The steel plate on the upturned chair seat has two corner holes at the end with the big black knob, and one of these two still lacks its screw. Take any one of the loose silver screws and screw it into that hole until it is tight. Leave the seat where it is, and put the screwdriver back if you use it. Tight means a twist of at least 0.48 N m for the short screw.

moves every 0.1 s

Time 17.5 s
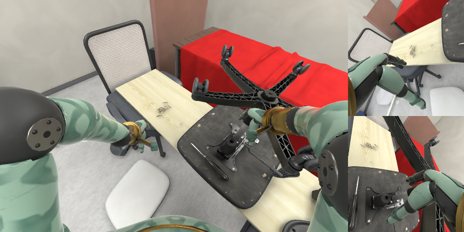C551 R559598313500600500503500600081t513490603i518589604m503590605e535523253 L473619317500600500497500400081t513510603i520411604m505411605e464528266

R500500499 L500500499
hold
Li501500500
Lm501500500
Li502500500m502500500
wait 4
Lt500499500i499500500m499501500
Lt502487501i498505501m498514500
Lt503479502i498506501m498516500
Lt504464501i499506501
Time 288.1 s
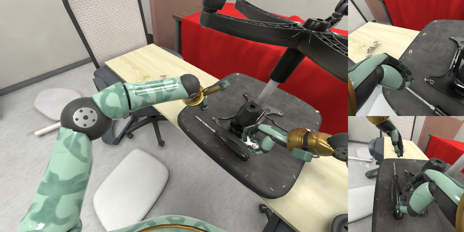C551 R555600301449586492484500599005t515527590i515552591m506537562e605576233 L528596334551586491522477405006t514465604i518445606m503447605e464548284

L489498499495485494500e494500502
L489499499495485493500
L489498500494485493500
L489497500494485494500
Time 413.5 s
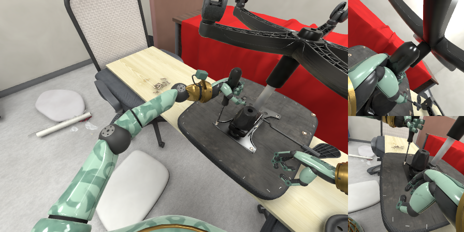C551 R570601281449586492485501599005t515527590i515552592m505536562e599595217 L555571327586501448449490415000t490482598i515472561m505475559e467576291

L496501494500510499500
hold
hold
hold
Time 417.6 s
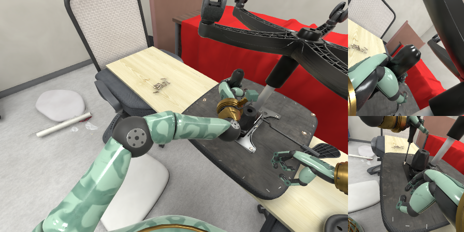C551 R570601281449586492485501599005t515527590i515552592m505536562e599595217 L554571341582500557557491419000t490482598i517473568m505472567e483556281

hold
hold
Li500499494m499500491
hold
Li499499494
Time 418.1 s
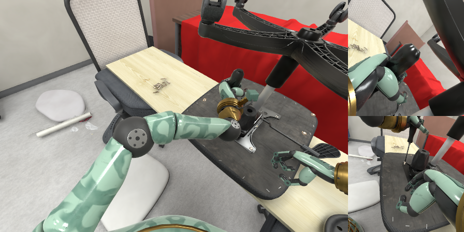C551 R570601281449586492485501599005t515527590i515552592m505536562e599595217 L555571341582500557557491419000t490482598i516472564m504472564e483557281

Lt500499500i499498494
Li499498494
Li499499493
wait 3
L499500497500507499500
L501501495500515499500
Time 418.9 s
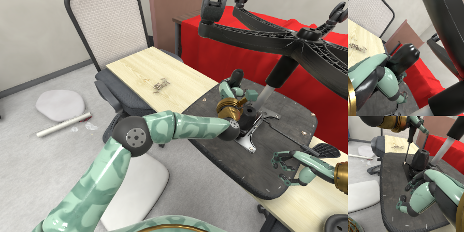C551 R570601281449586492485501599005t515527590i515552592m505536562e599595217 L555571340584500554554491416000t490482598i515472563m504472564e481556282

L501501492500523500500
L502502490500530500500
L501502489500533499500
L500502487499533499500
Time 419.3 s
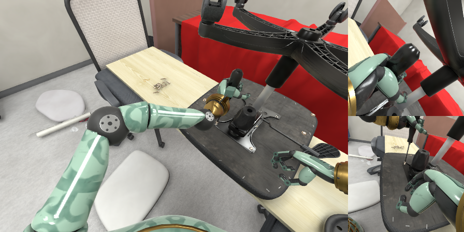C551 R570601281449586492485501599005t515527590i515552592m505536562e599595217 L557571336599500516516490402000t490482598i515472563m504472564e469556287

L499502487500534500500
L498501488500534500500
L494502491500532500500
L492502492500531500500
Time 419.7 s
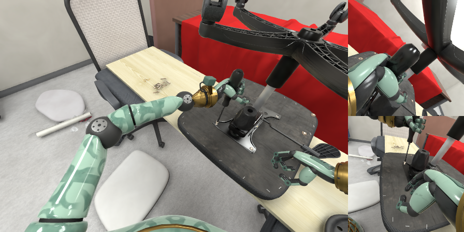C551 R570601281449586492485501599005t515527590i515552592m505536562e599595217 L557571329594501467467490406000t490482598i515472563m504472564e461572291

L492502493500526499500
L494502493500519498500
L496502495499511498500
L498502497499504499500
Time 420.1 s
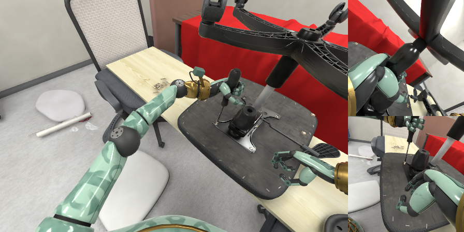C551 R570601281449586492485501599005t515527590i515552592m505536562e599595218 L554571326581501441441490420000t490482598i515472563m504472564e472576290

L498502499
hold
Li500502505m500501505
Lm500501507
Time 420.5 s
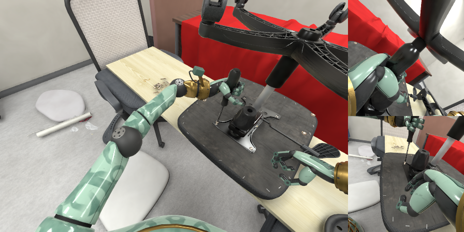C551 R570601281449586492485501599005t515527590i515552592m505536562e599595218 L554571326580501440441490420000t490482598i515472564m504472564e472576290

Li500501506m500500508
Li500501505m500500506
Li500500503m500500499
Li500500499m500500496
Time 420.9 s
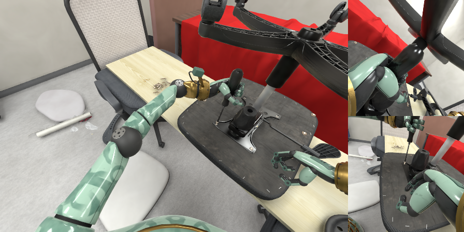C551 R570601281449586492485501599005t515527590i515552592m505536562e599595217 L554571326580500440441490420000t490482598i515474572m504473572e472576289

Li500500496
hold
Lm501499497
Li501499498m501498496
Li501499497m501498496
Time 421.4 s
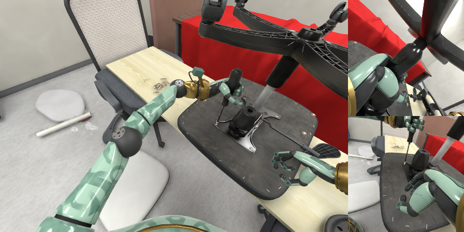C551 R570601281449586492485501599005t515527590i515552592m505536562e599595217 L554571326580500440441490420000t490482598i516473568m505472567e472576289

Li501499497
Lt500499499m500499497
Lm499501498
Li500501500m498502499
L498500496
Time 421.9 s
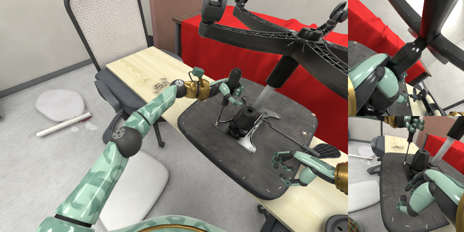C551 R570601281449586492485501599005t515527590i515552592m505536562e599595217 L554571326580500440441490420000t490481597i517473566m504472566e472576289

hold
L497500496i499500501m501499502
Lm502499502
L498500498i498500502m503498503
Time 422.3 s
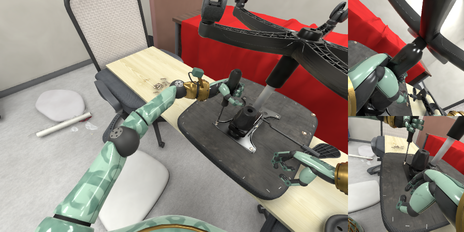C551 R570601281449586492485501599005t515527590i515552592m505536562e599595217 L554571326580500440441490420000t490481597i516473568m504473567e470577290

Li499500501
Li499501503m501500503
Li501500501m499501501
hold
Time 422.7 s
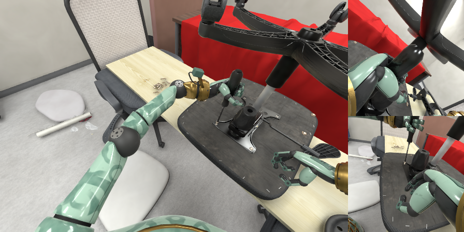C551 R570601281449586492485501599005t515527590i515552592m505536562e599595217 L554571326580500440441490420000t490481597i515473570m506471571e471577290

Li501500499
hold
Lt500499500
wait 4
L500499500500491500500
L502498503500481500500
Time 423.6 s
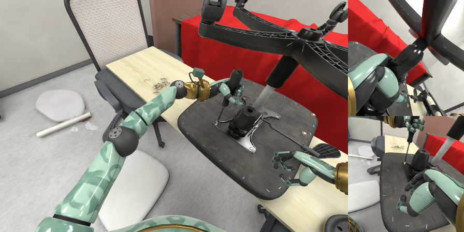C551 R570601281449586492485501599005t515527590i515552592m505536562e599595217 L554571326584500445445490417000t490480597i516473570m505472570e467577290

L503498505501473500500
L504497506500467500500
L503497507500463499500e510442490
L500499512500460499500i500500501e531448481
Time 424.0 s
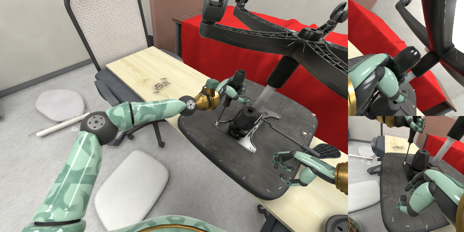C551 R570601281449586492485501599005t515527590i515552592m505536562e599595217 L557570330598500481481490402000t490480597i516473570m505472570e462561289

L497501515500458500500
L495499514501458500500e546488479
L495500510501465501500m500500501e537508487
L496502506500474501500e527519494
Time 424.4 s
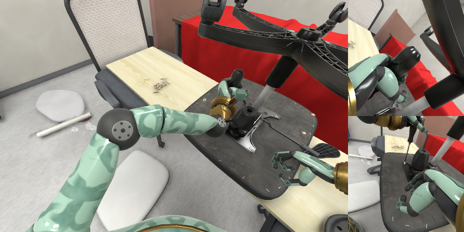C551 R570601281449586492485501599005t515527590i515552592m505536562e599595217 L555570339589499546545491411000t490480597i516473571m505472570e478553282

L497502503499485500500e517516497
L498501500499494500500i500501501
hold
L499499498
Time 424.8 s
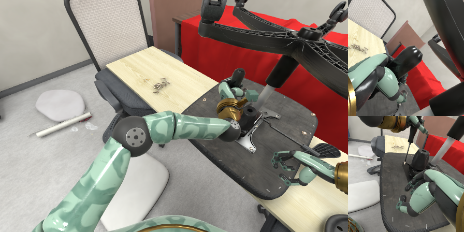C551 R570601281449586492485501599005t515527590i515552592m505536562e599595217 L554571340582500558557491419000t490480597i516474572m505472571e482557281

hold
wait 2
L499500500
hold
hold
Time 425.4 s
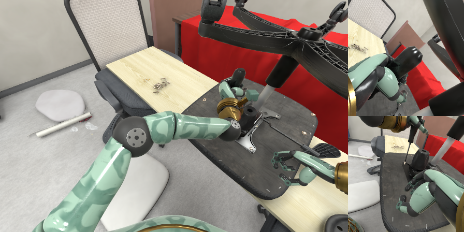C551 R570601281449586492485501599005t515527590i515552592m505536562e599595217 L554571341582500558557490419000t490480597i516474572m505472571e482557281

Li500499495m500499495
Li500499494m500501490
Li500499494
Li500499494m499501488
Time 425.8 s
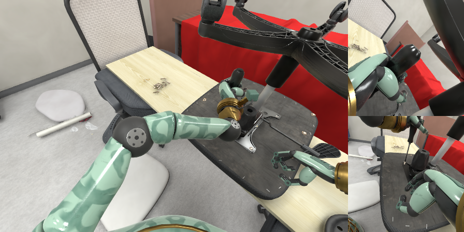C551 R570601281449586492485501599005t515527590i515552592m505536562e599595217 L554571341582500558557490419000t490480597i516473566m505473565e482557281

Li500499494m498501487
Li500498494m498501487
Li500498495m498500489
Li501497496
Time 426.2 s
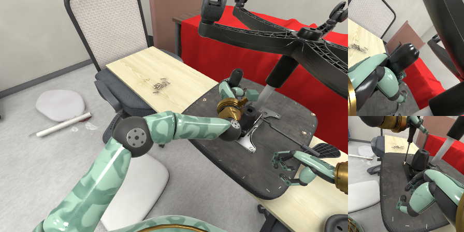C551 R570601281449586492485501599005t515527590i515552592m505536562e599595217 L554570341582500558557490419000t490480597i516472561m503475559e482557281

hold
hold
L500500498500507500500
L501500495500515500500
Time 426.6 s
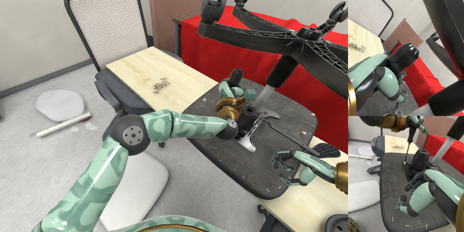C551 R570601281449586492485501599005t515527590i515552592m505536562e599595217 L555571340586500551551490415000t490480597i517472561m503475558e481556282

L501501492500523499500
L501501490500530499500
L501501489500533500500
L500501488500533500500
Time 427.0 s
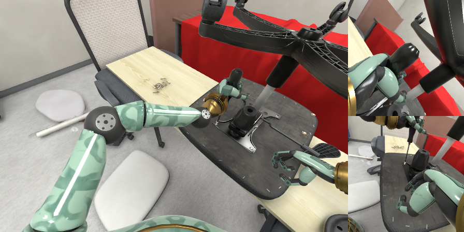C551 R570601281449586492485501599005t515527590i515552592m505536562e599595217 L557570335600500510510490401000t490480597i517472561m503475558e468556287

L499501487500534500500
L498501488500534500500
L495501490500533500500
L492502492500531500500
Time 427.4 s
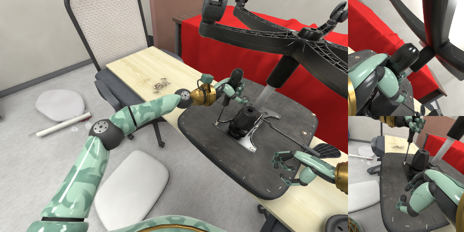C551 R570601281449586492485501599005t515527590i515552592m505536562e599595217 L556570329592501461461490408000t490480597i517472561m503475558e462572291

L492502493500525499500
L495502493500519499500
L497502495500511499500
hold
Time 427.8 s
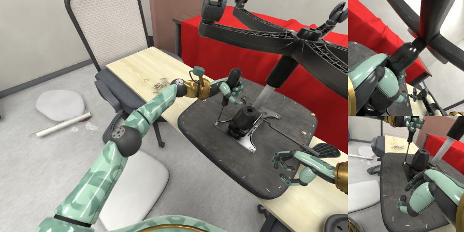C551 R570601281449586492485501599005t515527590i515552592m505536562e599595218 L554571326580501440441490420000t490480597i517472561m503475558e472575290

hold
hold
Li500502506m500501509
Lm501499511
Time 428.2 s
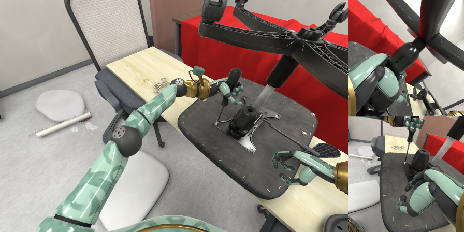C551 R570601281449586492485501599005t515527590i515552592m505536562e599595218 L554571326580501440441490420000t490480597i517473564m503476561e473575290

L499501499i500501506m501497513
Li500501506m501498511
Li500500502m500500503
Li500500499m500500498
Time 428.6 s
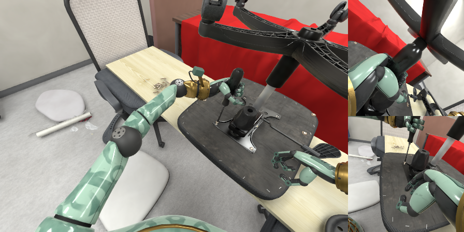C551 R570601281449586492485501599005t515527590i515552592m505536562e599595217 L554571326580500440441490420000t490480597i517474570m504475573e472576289

Li500499498m500499495
Lm500498496
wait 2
Lm500499500
L498500497
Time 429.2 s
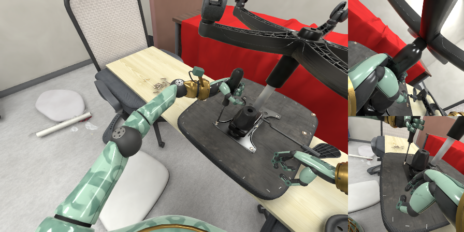C551 R570601281449586492485501599005t515527590i515552592m505536562e599595217 L554571326580500440441490420000t490480597i517473568m504472568e472576289

L498500496
hold
L497500497
hold
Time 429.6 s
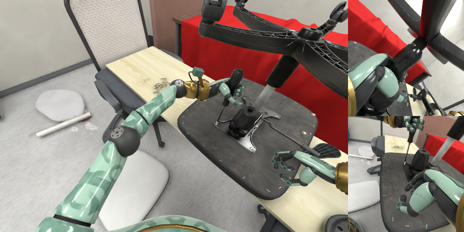C551 R570601281449586492485501599005t515527590i515552592m505536562e599595217 L554571326580500440441490420000t490480597i517473568m504472568e471576289

hold
hold
L501499500500491500500
L502499503500481500500
L502498505500473500500
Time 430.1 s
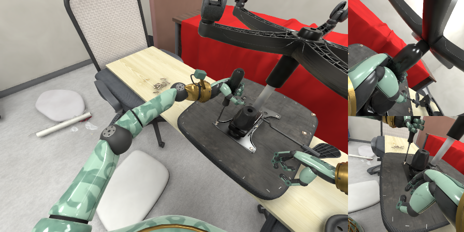C551 R570601281449586492485501599005t515527590i515552592m505536562e599595217 L555571327588501452453490413000t490480597i517473568m504472568e464576291

L504497506500467499500
L504498507500463499500e510445490
L500499512500460499500
L496500515500458500500
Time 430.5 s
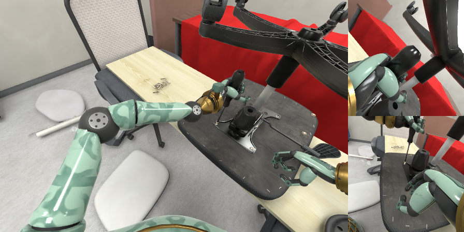C551 R570601281449586492485501599005t515527590i515552592m505536562e599595217 L557570333600499504504490401000t490480597i517473568m504472568e466557288

L495500514501458500500i499500499m501500499e547486478
L496500510501464501500m501499499e539507486
L497501505499474501500m502499498e528516493
L497501502499485500500m501499498e517514496
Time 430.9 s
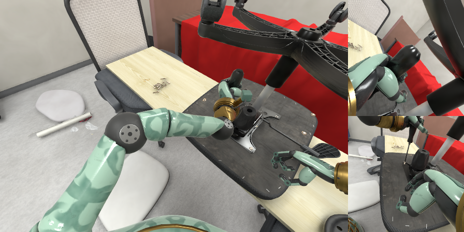C551 R570601281449586492485501599005t515527590i515552592m505536562e599595217 L554571340585500553553491416000t490480597i516473568m505471567e480555282

Li500501499
L499500499500499500500m499500499
L499500499m498501499
Li501498495m498500494
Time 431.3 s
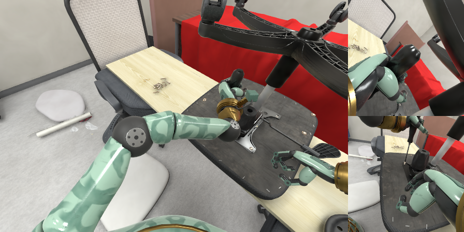C551 R570601281449586492485501599005t515527590i515552592m505536562e599595217 L554571340582500557557491418000t490480597i516474567m505472567e482557281

Lm498501489
Lt500499500m499502487
Li500500497m500501487
Lm501501487
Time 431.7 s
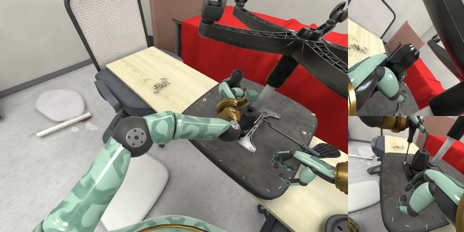C551 R570601281449586492485501599005t515527590i515552592m505536562e599595217 L554571340582500557557491418000t490480597i517472565m504474560e482557281

Lt501498500m502500489
Lm503498493
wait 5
L499500500
hold
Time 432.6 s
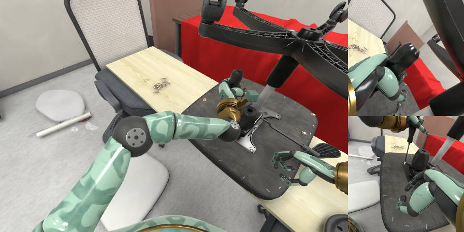C551 R570601281449586492485501599005t515527590i515552592m505536562e599595217 L554571341582500557557491418000t491478597i517472564m506476557e482557281

hold
Li500498496m499494500
Li500498494m498492503
Lm498492503
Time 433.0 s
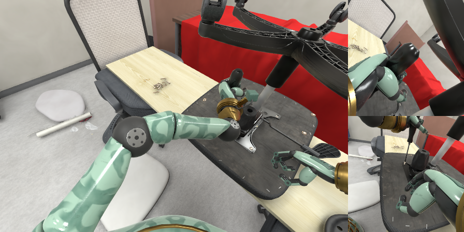C551 R570601281449586492485501599005t515527590i515552592m505536562e599595217 L554571341582500557557491418000t491478597i517470565m505473560e482557281

Lm499491503
hold
Lm500495499
L499500499i500500496m500496497
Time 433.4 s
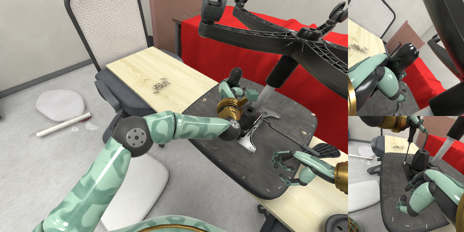C551 R570601281449586492485501599005t515527590i515552592m505536562e599595217 L554571341582501557557491418000t491478597i517470563m504467565e482557281

hold
hold
L500500497500507499500
L501500495500515499500
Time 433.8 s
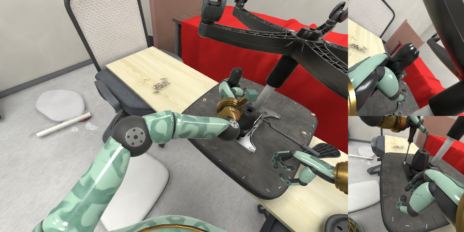C551 R570601281449586492485501599005t515527590i515552592m505536562e599595217 L555571340584500554554490416000t491478597i517470563m504466565e481556282

L501501493501523500500
L501501491501530500500
L501501489500533499500
L500501487500533499500
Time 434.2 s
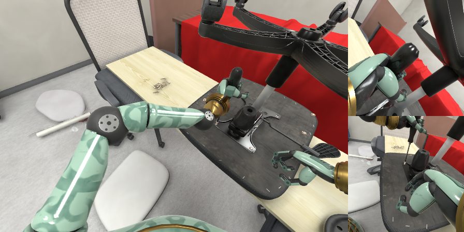C551 R570601281449586492485501599005t515527590i515552592m505536562e599595217 L556571337598500522522490403000t491478597i517470563m504466565e468556287

L499501487500534500500
L498501488500534500500
L495502490501533500500
L493502492501531500500
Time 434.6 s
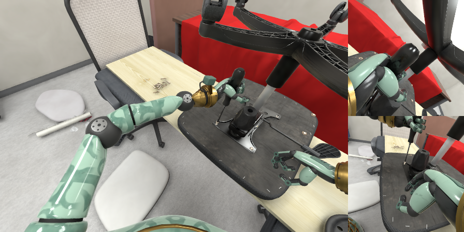C551 R570601281449586492485501599005t515527590i515552592m505536562e599595217 L557571330596501472472489404000t491478597i517470563m504466565e462572292

L492502493500525499500
L494502493500519498500
L496502495500511498500
hold
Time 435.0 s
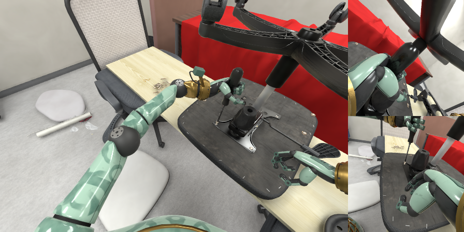C551 R570601281449586492485501599005t515527590i515552592m505536562e599595218 L554571326581501441441490420000t491478597i517470563m504466565e472576290

hold
hold
L499502499499500499500i500502505m500499500
Lm499500500
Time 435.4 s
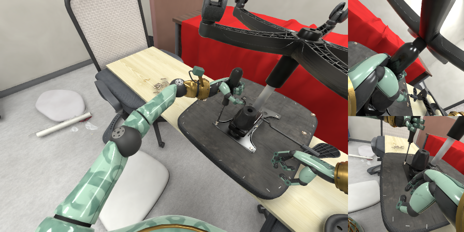C551 R570601281449586492485501599005t515527590i515552592m505536562e600595218 L554571326580501441441490420000t491478597i517471565m504466566e472576290

Li500501505m500500499
L499501498i500501505
Lm501499496
Li499500500m501499495
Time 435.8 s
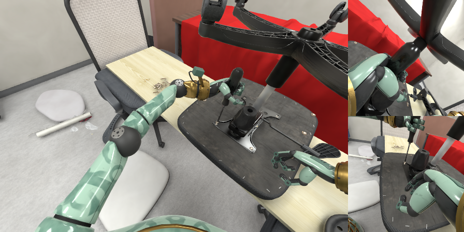C551 R570601281449586492485501599005t515527590i515552592m505536562e599595217 L554571326580501440441490420000t491478597i516472571m504466566e472576290

hold
hold
Li501499494m499499499
Lm498499499
Li502499494m498498499
